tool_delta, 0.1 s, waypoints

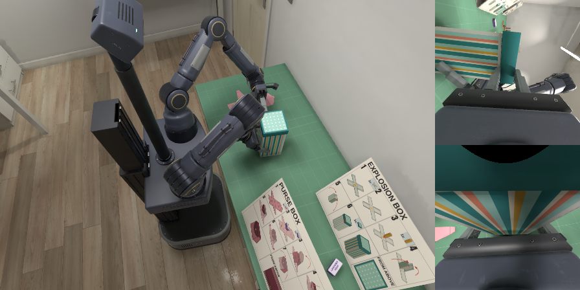R 160 1093 697, 72 68 12, 16 0 -99, 105. L 156 945 759, 12 10 -99, 1 -100 -9, 31. Base. Camera 1154, -5 85 53, 100 6 0

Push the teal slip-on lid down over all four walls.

R500501500500500500498 L500487501497500500498 B500500500
